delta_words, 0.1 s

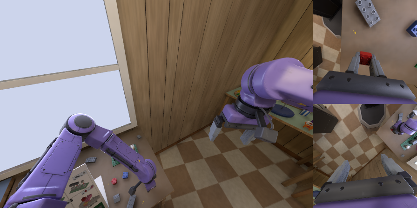R 242 305 207, 0 100 0, -99 0 13, 94. L -47 741 190, 0 100 0, -52 0 86, 31. Base. Camera 794, 0 61 79, 100 0 0

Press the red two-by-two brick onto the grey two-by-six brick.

R left 1 tipaway 0 L left 57 up 22 away 48 cw 1 close 11 B500500500
